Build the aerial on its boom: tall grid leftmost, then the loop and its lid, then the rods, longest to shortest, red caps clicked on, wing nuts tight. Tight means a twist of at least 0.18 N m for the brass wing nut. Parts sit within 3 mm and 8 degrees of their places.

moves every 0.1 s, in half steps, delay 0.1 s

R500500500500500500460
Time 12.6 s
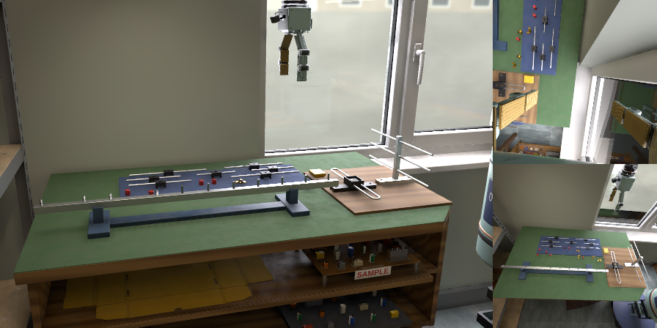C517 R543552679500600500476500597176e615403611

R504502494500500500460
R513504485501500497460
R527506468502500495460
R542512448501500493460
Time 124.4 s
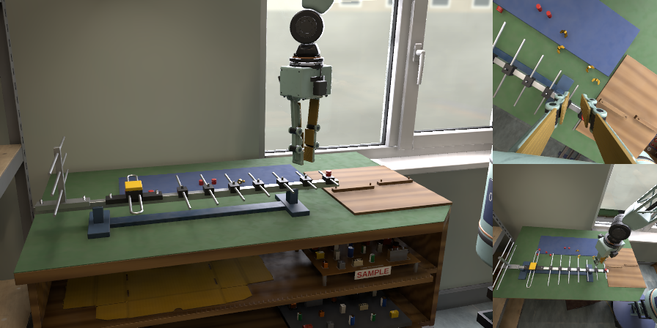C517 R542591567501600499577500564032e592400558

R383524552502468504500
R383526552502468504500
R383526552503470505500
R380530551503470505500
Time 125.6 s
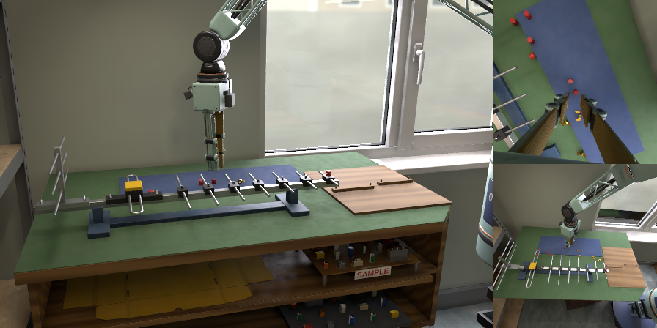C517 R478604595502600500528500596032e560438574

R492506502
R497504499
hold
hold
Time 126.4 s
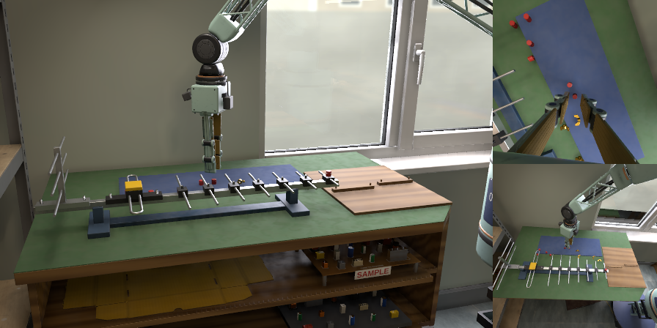C517 R477607596500600500528500596032e559439574

R504544500
R502536499
R500522500
R502508499
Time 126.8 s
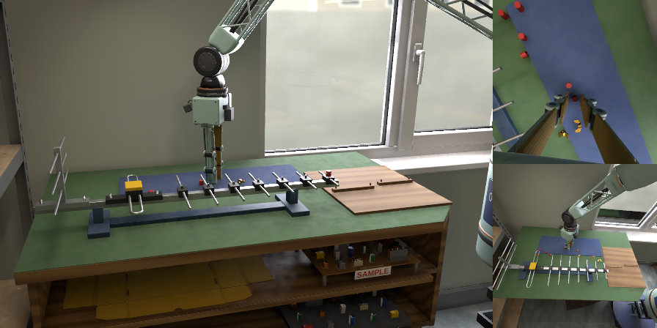C517 R478615595500600500527500596032e556444575

R500502500
hold
R500500500
R500500500500500500468
R500500500
hold
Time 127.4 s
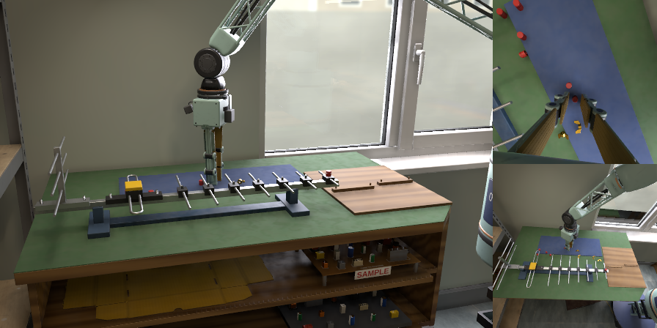C517 R478615595500600500528500596032e556445575

hold
hold
hold
R500498500
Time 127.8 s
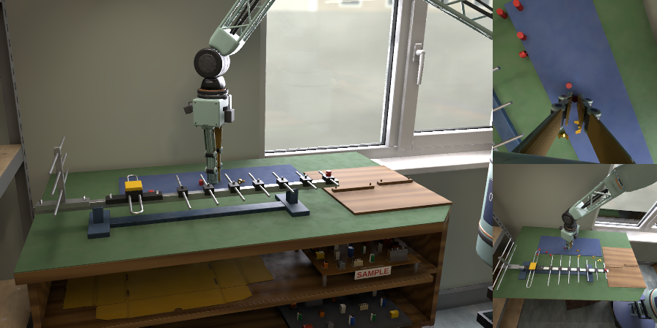C517 R478615595500600500528500596014e556445575

R502488499
R505474497
R517454490
R534442478
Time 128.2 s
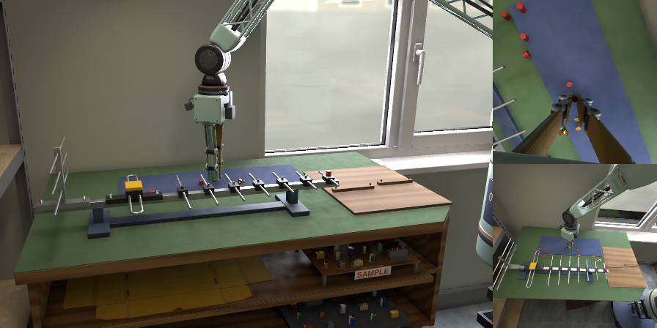C517 R478613595500600500528500596014e557443574

R563440460499498498500
R584448448
R597458442
R600462439
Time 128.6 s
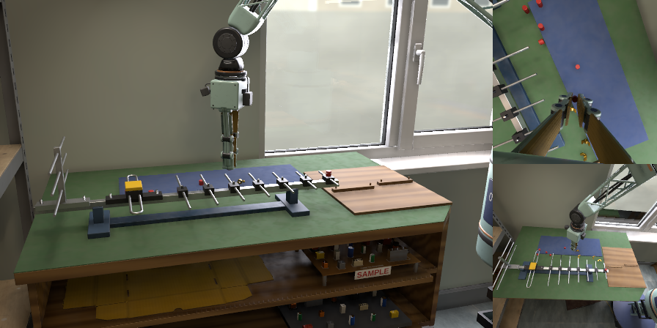C517 R492600586498600501527500596014e566428569

R601468438497498495500
R603472437
R603476437
R600480439
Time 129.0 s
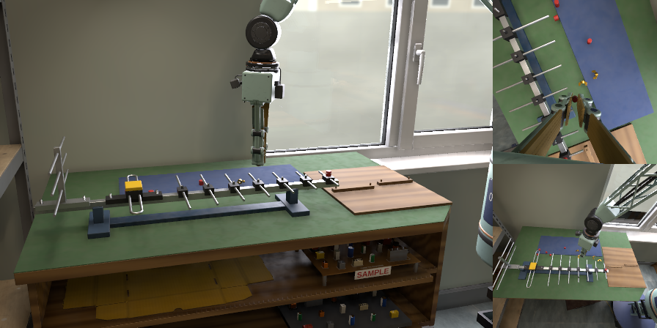C517 R514594573498600501526500597014e579412561

R591482445
R580486450497498495500
R565488459
R550492470
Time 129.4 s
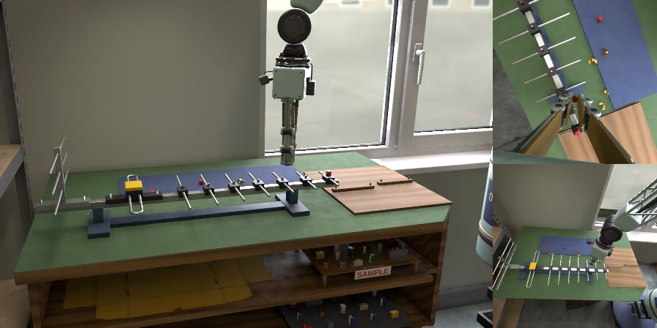C517 R531590563498600501525500597014e589402554

R535494480
R519498489
R508500494
R502504499
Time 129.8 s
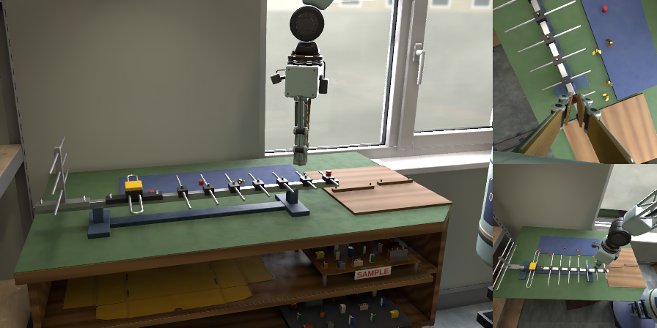C517 R539589558500600500525500597014e593399551

R500506500
R500506500
hold
hold
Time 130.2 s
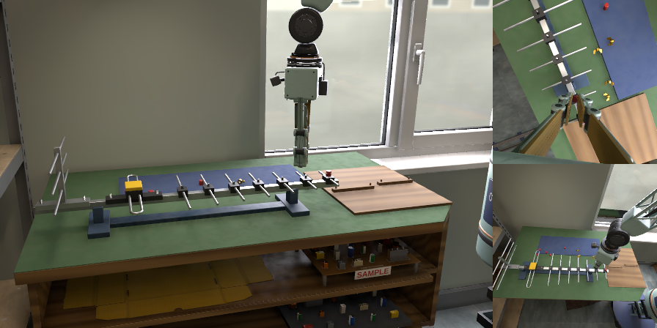C517 R539590558500600500525500597014e592400552

hold
R510506498
R518514496
R518522496
R514526498
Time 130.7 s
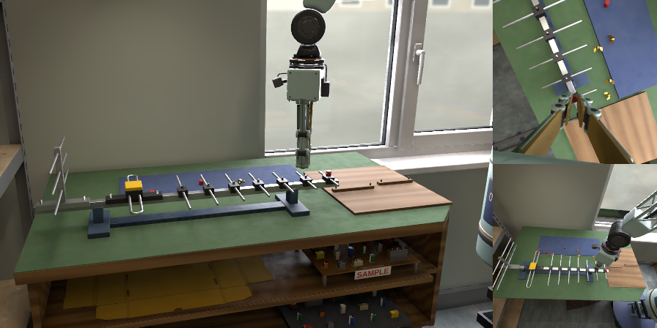C517 R541591557500600500525500597014e591400551

R510530498
R504530498
R500526500
R500518500
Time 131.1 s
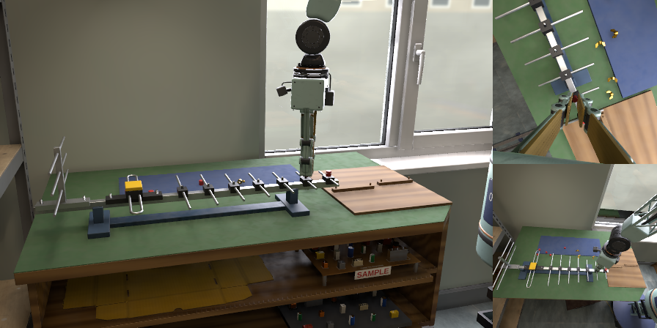C517 R543597557500600500525500597014e587403552

R500514500
hold
hold
R500508500
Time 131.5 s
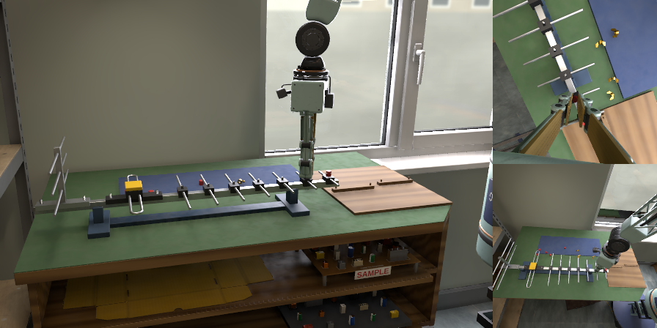C517 R543598557500600500525500597014e587404552

R500502500
R500498500
R500496500
hold
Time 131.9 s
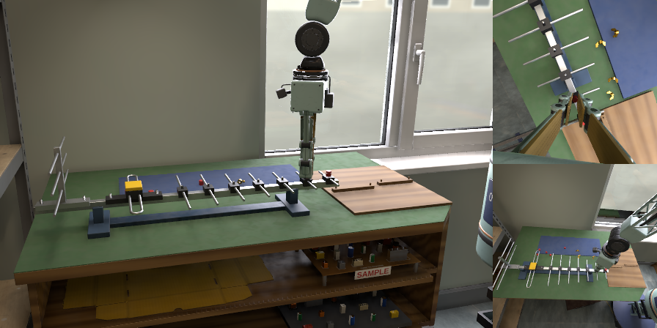C517 R543598557500600500525500597014e587404552

hold
R500494500500500500518
hold
hold
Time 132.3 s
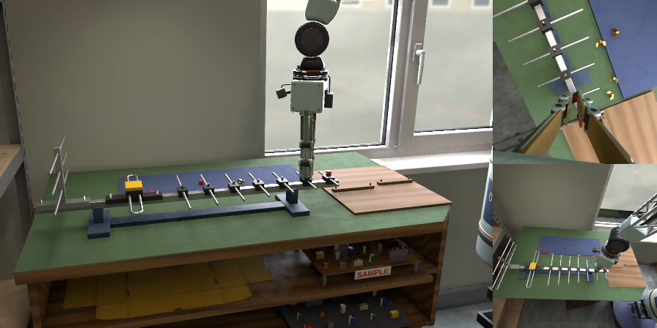C517 R543598557500600500525500597014e587404552

hold
hold
hold
R500494500
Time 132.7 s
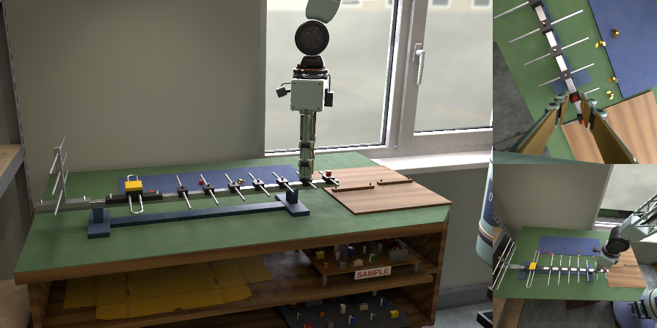C517 R543597557500600500525500597032e587403552

R500484500
R489470505
R473462513
R445470525
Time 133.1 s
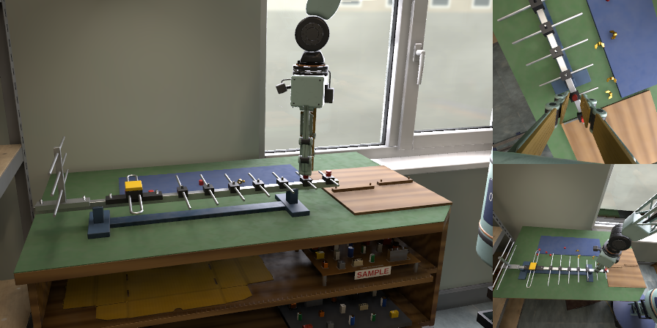C517 R542593557500600500525500597032e590401552

R421490539
R401508548
R394518551
R390520553501502502500
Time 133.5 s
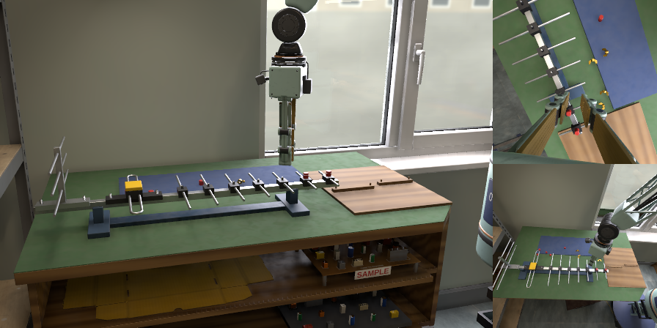C517 R527590564501600499525500597032e586405556

R390522553502502504500
R392524552
R394526551
R392530552503502505500
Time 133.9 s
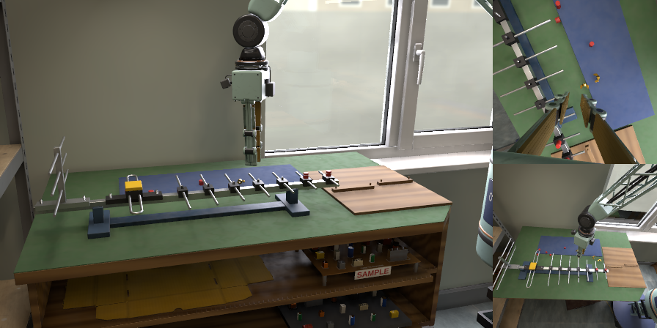C517 R504594575502600499526501597032e574417562

R393532549
R401532548
R412530543
R426526536
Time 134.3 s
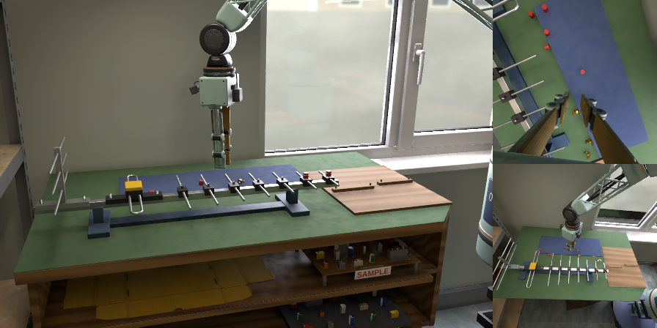C517 R482600586502600499527500596032e562432568

R440522528
R456516518
R472510511
R485506507
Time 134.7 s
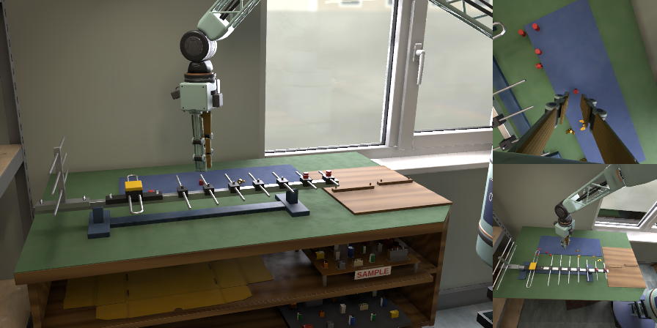C517 R470604592502600499527500596032e556443572

R495508503
hold
hold
hold
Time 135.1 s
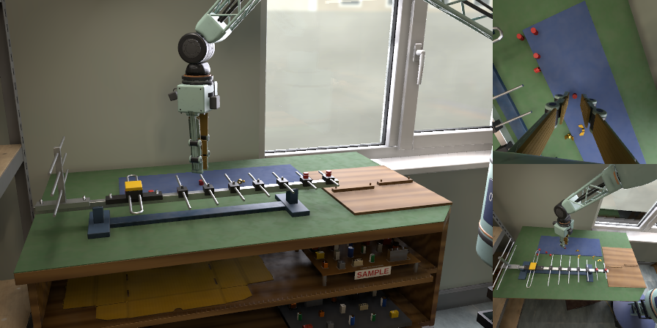C517 R467605593500600500527500596032e555445572

hold
hold
R502512499
R504526498
R504540498
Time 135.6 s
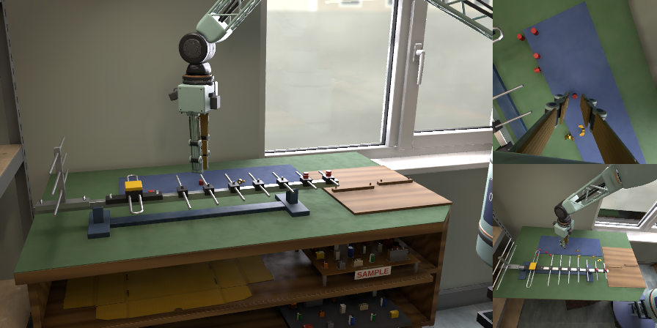C517 R468606593500600500527500596032e555445572

R504544498
R503536501
R500524500
R500508500
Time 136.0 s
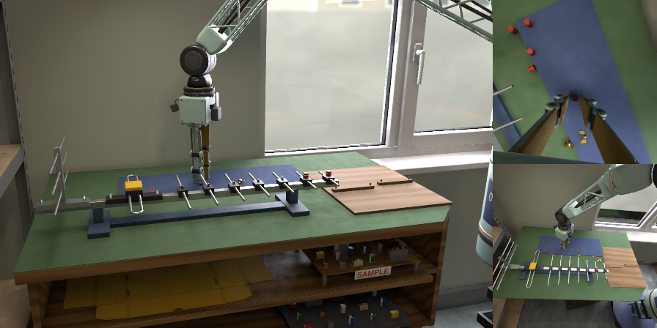C517 R468614593500600500527500596032e552449573

hold
hold
R500500500500502500468
hold
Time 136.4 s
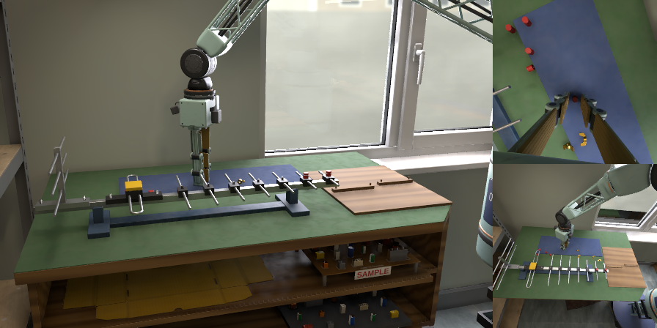C517 R468615593500600500527500596032e552450573

hold
hold
hold
hold
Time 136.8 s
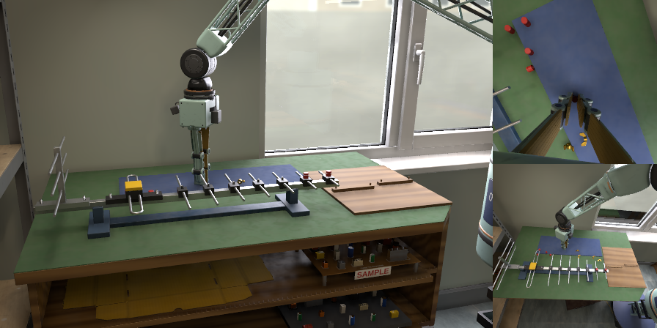C517 R468616593500600500528500596014e552450573

R500498500
R502486499
R506472495
R527452481
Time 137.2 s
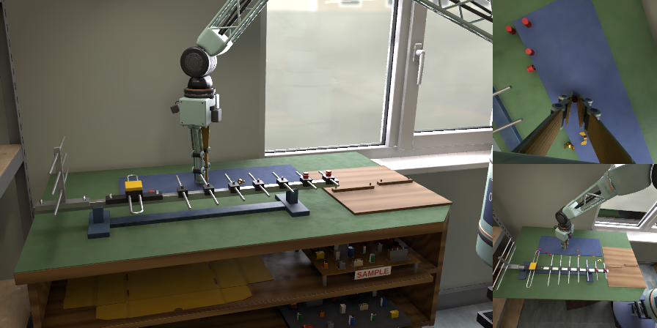C517 R468614593500600500528500596014e552449573

R548442465
R572436447501498497500
R589442435
R599452428
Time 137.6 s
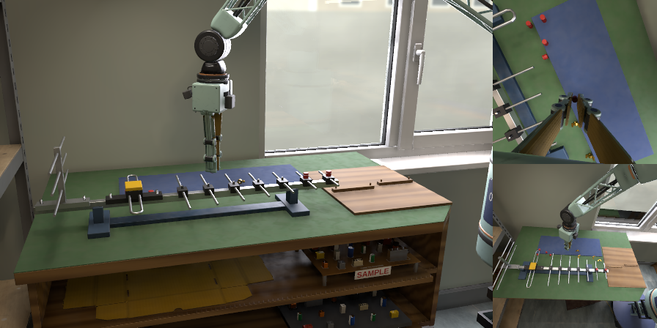C517 R477603586498600501527500596014e560435568

R603456427497498495500
R603464427497498495500
R604470428
R598478431
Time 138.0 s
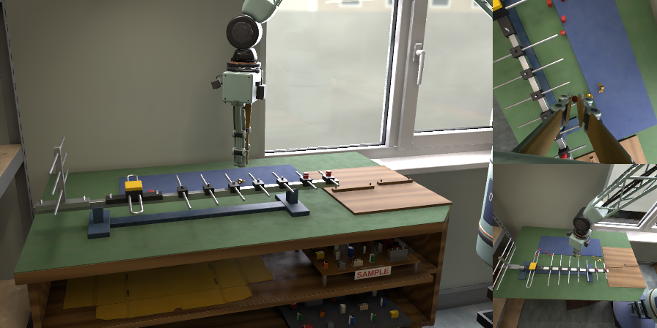C517 R501593569498600501526499597014e573417558

R588482438497498495500
R571486448
R555490462
R537494474
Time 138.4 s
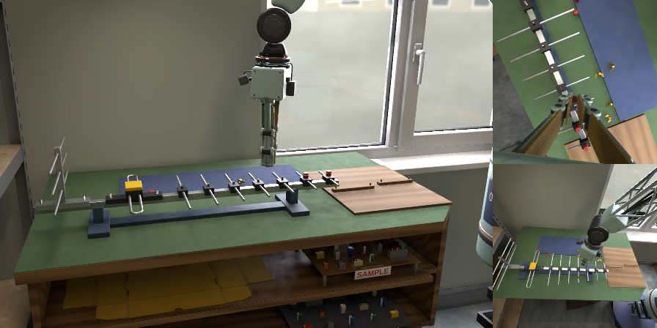C517 R518589556498600501525499597014e583406550

R521498484
R509502491
hold
R500504500
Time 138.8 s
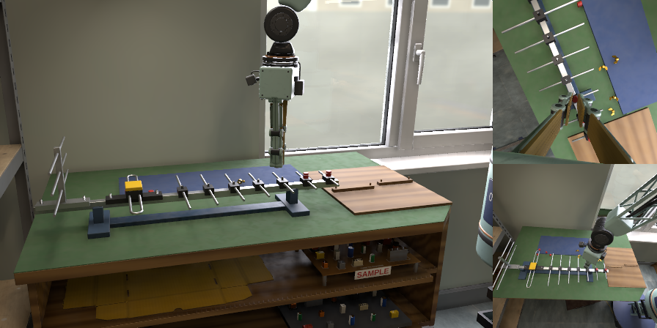C517 R523589553500600500525500597014e586404548

R498504501
R498504501
R500502500
hold
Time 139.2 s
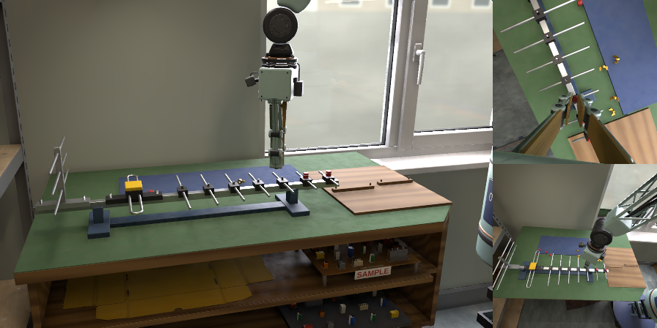C517 R523590553500600500525500597014e585405548

hold
R510506498
R519514498
R521522497
R516526497
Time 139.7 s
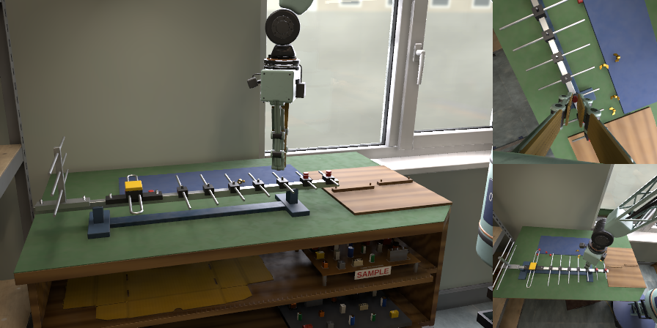C517 R524591553500600500525500597014e585405548

R508530498
R504530498
R500524500
R502518499
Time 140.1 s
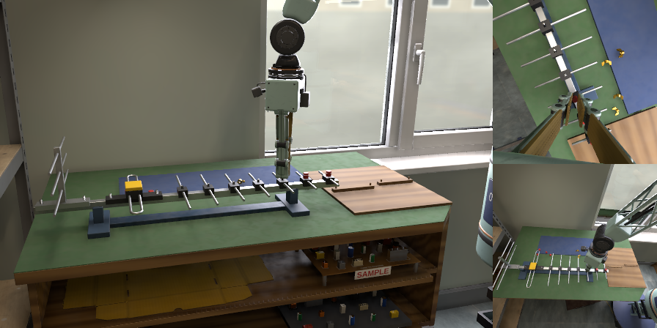C517 R526597553499600500525500597014e582408548

hold
R502514499
hold
hold
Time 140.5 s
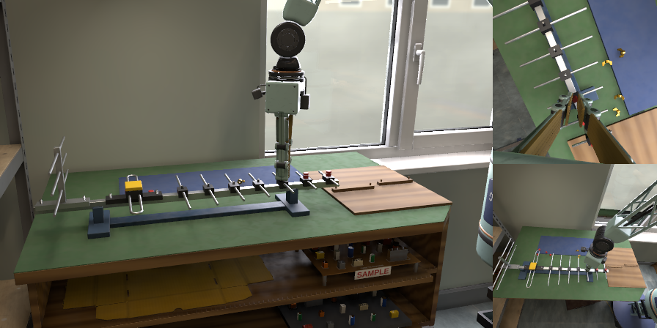C517 R526598553499600500525500597014e581408548

R503508501
R503502501
R502498499
R502496499
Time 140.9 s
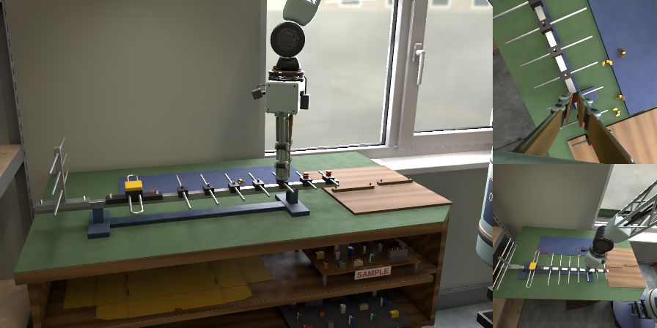C517 R526598553499600500525500597014e581408548

hold
hold
R503494501499500498513
hold
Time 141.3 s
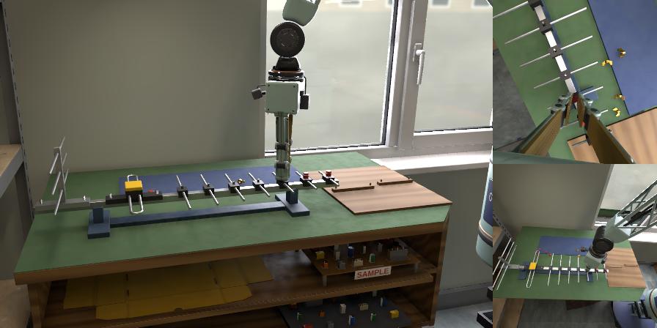C517 R526598553499600500525500597014e581408548

hold
R500498500
R497496499
R497482499
